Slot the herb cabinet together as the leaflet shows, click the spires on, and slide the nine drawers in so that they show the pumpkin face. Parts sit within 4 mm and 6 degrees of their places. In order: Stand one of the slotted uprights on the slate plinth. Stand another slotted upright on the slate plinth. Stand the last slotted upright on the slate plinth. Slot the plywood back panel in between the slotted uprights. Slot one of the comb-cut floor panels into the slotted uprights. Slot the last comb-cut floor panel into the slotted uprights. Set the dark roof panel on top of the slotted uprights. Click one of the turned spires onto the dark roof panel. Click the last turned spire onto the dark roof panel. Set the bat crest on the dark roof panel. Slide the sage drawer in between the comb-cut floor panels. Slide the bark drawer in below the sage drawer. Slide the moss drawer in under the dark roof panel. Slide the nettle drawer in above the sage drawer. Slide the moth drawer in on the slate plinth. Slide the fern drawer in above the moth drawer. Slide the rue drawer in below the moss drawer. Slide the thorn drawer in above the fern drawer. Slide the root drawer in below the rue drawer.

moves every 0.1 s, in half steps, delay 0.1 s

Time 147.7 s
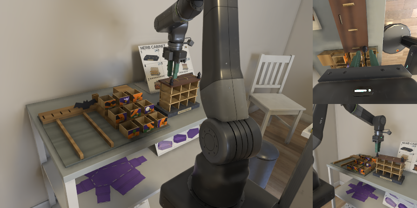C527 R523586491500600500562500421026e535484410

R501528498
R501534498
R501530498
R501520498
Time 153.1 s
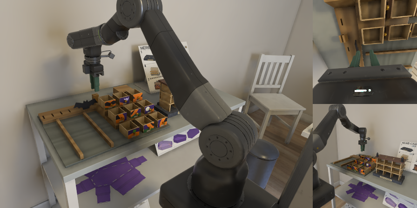C527 R432607483501600500562500421027e487512418

R474516489
hold
hold
R504498500
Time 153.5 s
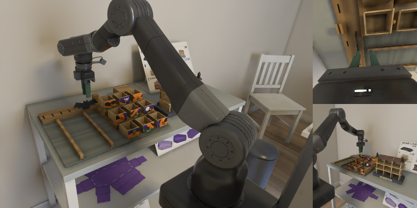C527 R425612481501600500562500421027e482516417

hold
hold
R504498500
hold
hold
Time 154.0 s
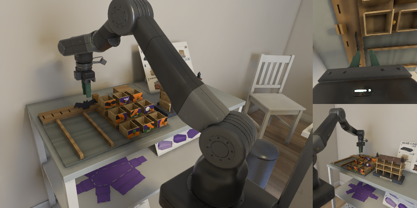C527 R425612481500600500562500421027e482516417

hold
R492512512
R484526523499500502500
R480534526
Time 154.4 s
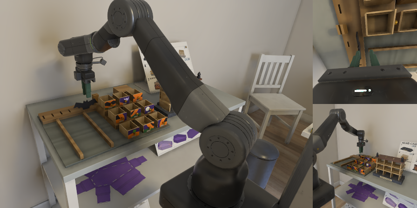C527 R424614482500600500562500421027e482517418

R484534519
R491538509500500500500
R498544504
R502546501
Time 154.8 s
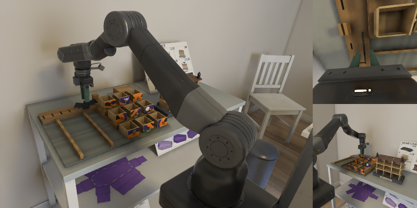C527 R421622486500600500562500421027e478525422

R503542499
R502526501
R503512499
hold
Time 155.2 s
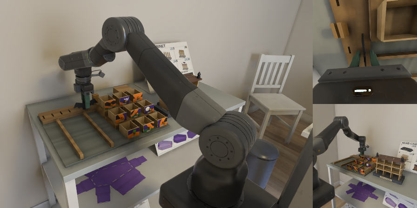C527 R421630486500600500562500421027e476529424

R501498498
hold
R500498500500500500472
hold
R503498499
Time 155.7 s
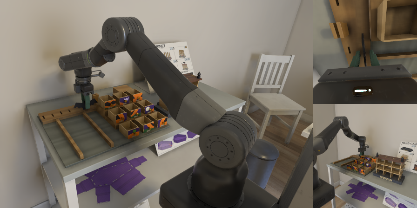C527 R421630486500600500562500421027e476530424

hold
hold
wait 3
R503470499
R503438499
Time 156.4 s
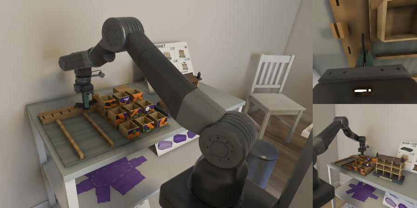C527 R421630486500600500562500421004e476530424

R503406499
R509396500
R534398504
R563414509
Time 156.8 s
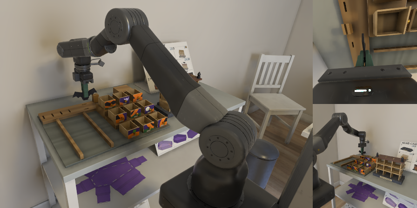C527 R421613486500600500562500421004e480522421

R589438514
R604458516
R610468517
R610470517
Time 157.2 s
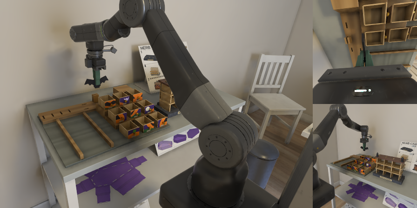C527 R438599489500600500562500421004e492509420

R611470515
R611470515
R610470517500498500500
R609470519
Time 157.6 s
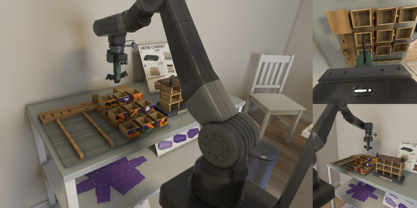C527 R462593493499600500562500421004e505499419

R610474522
R608476525
R608482530
R607486536
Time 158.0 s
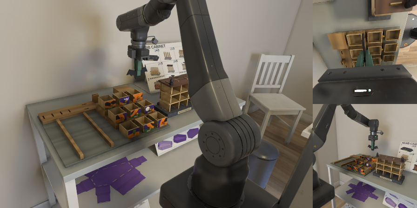C527 R485587498499600500563500422004e517493418

R606492542
R605494546
R604498548
R599500548
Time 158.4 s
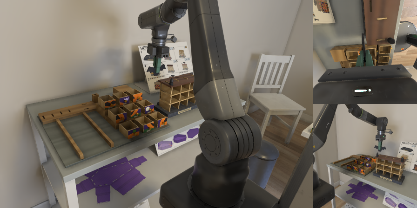C527 R508585506499600499563500422004e527492423

R592500544
R581500539
R559500525
R535502515
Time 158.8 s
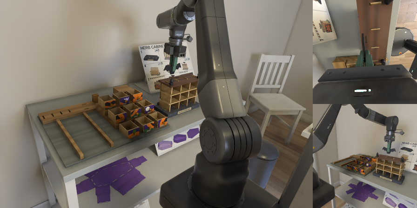C527 R527586516499600499563500422004e534495430

R517508506
R508512502
R503510499
hold
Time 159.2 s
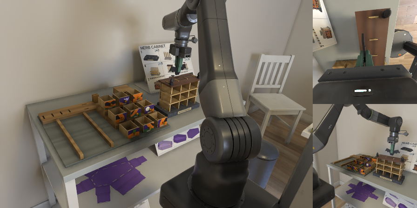C527 R533588519499600500563500422004e536497432

hold
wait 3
R498498495
hold
R497498496
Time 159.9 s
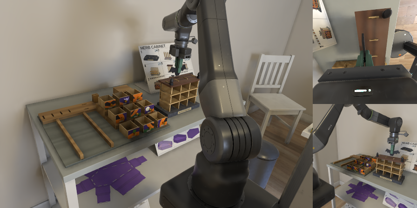C527 R533588519500600500563500422004e536497432

hold
hold
R501504498
R501510498500502500500
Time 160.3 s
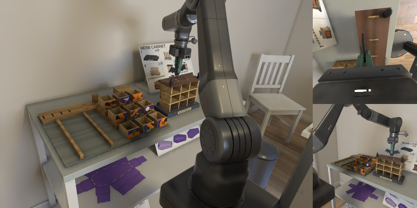C527 R532588519500600500563500422004e536497432

R501512498
R501512498
R501512498
R499512497
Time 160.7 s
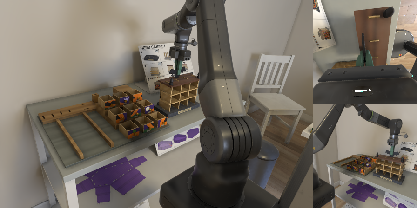C527 R533591519500600499562500421004e536498433

R499506497
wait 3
R499498497500500500521
hold
hold
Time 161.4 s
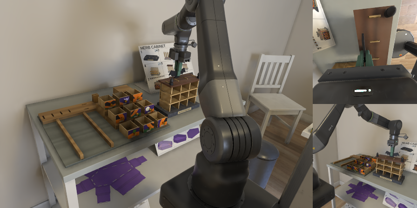C527 R533593519500600499562500421004e536498434

hold
hold
hold
R500472496
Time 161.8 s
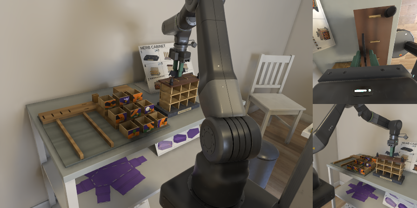C527 R533593519500600499562500421025e536498434

R499446497
R499438497
R500448496502500501527
R497466483507494499500
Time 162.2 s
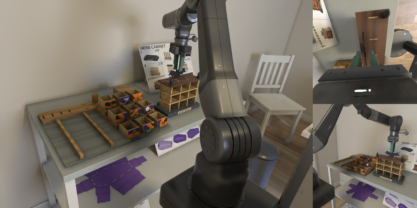C527 R533584519499600500562500421025e536496431

R496484469513484500500
R492494453518476500500
R490494448523474498500
R489492445525472499500
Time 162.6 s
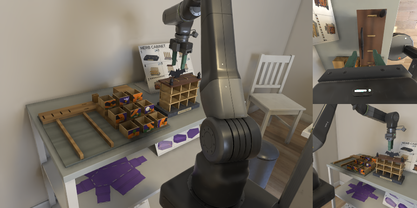C527 R532580514499600508570506428052e537490422

R489492445525470499500
R489494445525470499500
R488496447524470496500
R488500447524470496500
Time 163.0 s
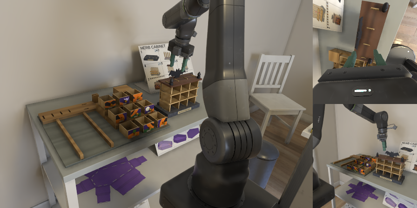C527 R529579503496596526583517447052e540481405

R490506448523470498500
R490514448521470497500
R490520448522470496500
R490526448522468496500
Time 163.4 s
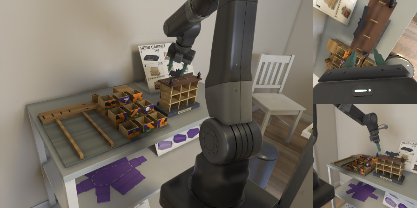C527 R527581492491591541593522471052e542476392

R489532450521468495500
R490538453520468492500
R492542453520468492500
R492546453519468494500
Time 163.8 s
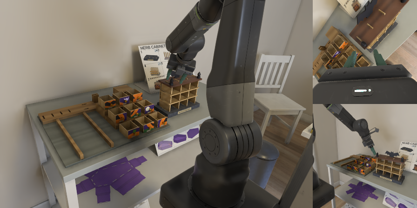C527 R525587481484584552598521497052e544475385

R491552455519468494500
R491558455517466493500
R491564455515466492500
R492568453515466492500
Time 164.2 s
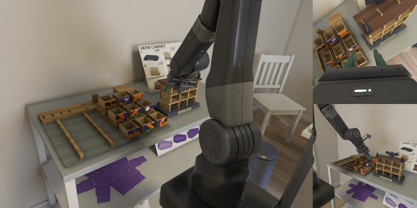C527 R523598472475578558596514523052e542475388

R491570451515466492500
R490574448514464494500
R491578446512466495500
R492568453509472496500
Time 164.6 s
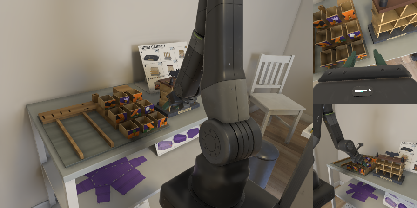C527 R521614462464573558587504548052e534482406

R494552463507478499500
R497528479
R499508493
hold
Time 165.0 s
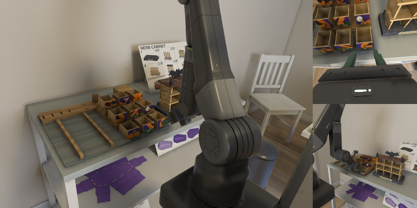C527 R520625454456571555579500562052e527494425

hold
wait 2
R500500500
hold
R502500501
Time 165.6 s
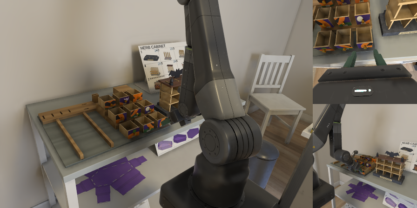C527 R520625454456571555579501562052e527494425

hold
hold
hold
R492512507501500498469
R485524517
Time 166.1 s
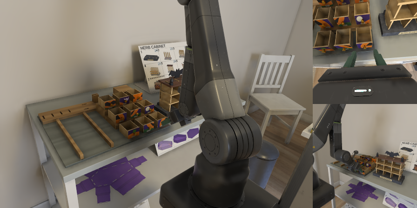C527 R520625454456571555579501562052e528494425

R482528522
R486524520502500501500
R491516513
R495508506
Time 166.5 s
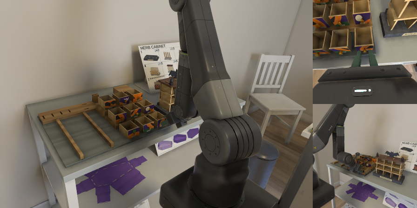C527 R517630459457571556579500562021e523499431

hold
hold
R501500498500500500478
hold
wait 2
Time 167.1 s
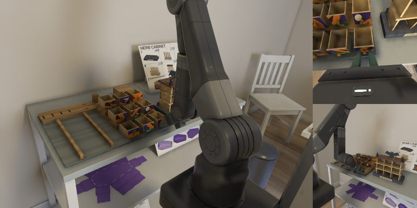C527 R516632460456570556579500562021e522501432

hold
hold
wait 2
R501486498
R505474498
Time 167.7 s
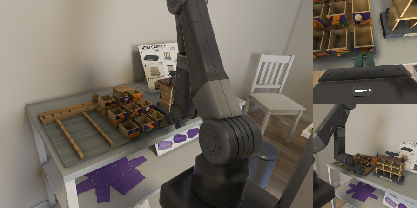C527 R516632460456570556579500562010e522501432

R514472494
R524476492500498500500
R543472495
R562464502
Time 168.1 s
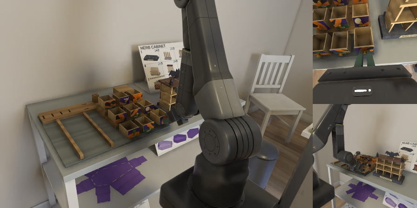C527 R518627459456570556579500562010e528495427

R572464521
R573470541
R572472556
R571474563
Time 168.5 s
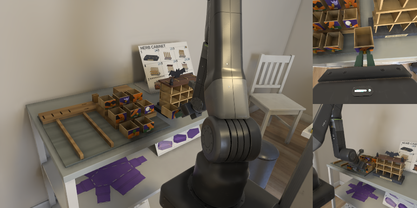C527 R533620463456571555578500563010e547489422

R560478555
R543484539
R521490520
hold
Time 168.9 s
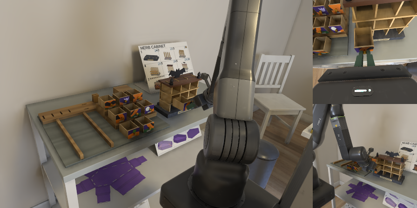C527 R546616475456571555578500562010e560487419

hold
R497500496501498498500
hold
R498498499500500500500
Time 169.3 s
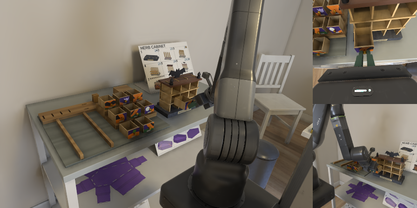C527 R547615476456571555578499563010e561487419

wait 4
R499500497
hold
hold
R499498497
hold
hold
R491502509
R483504521499502502500
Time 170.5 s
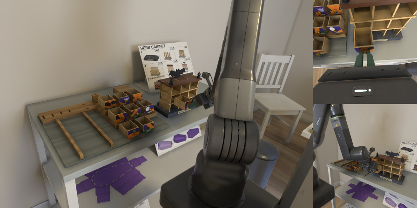C527 R547615475456571555578499563010e561487419

R479504525
R477500529
R471498535
R463500542
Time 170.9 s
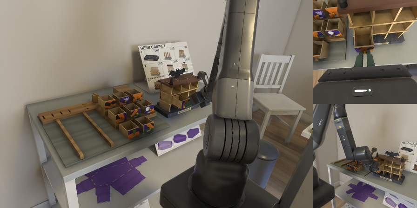C527 R543616481456571555578500562010e558489422

R461502546
R461500546
R471498535
R479498523
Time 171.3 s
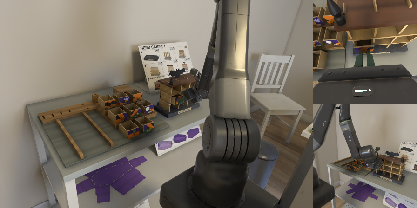C527 R535617490456571555578500562010e552491426

R490498511
hold
hold
hold
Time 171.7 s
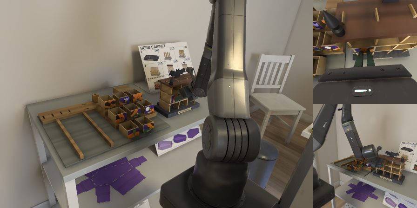C527 R533616494456571555578500562010e551491427

hold
R499498497500500500516
hold
hold
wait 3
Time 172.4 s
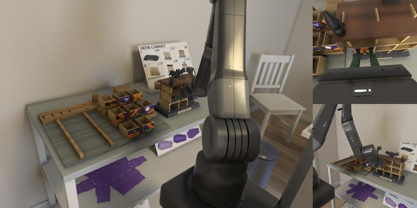C527 R533616494456571555578500562026e551491427

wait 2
R508488488
R513476478
R511474470
R502482465500500500526
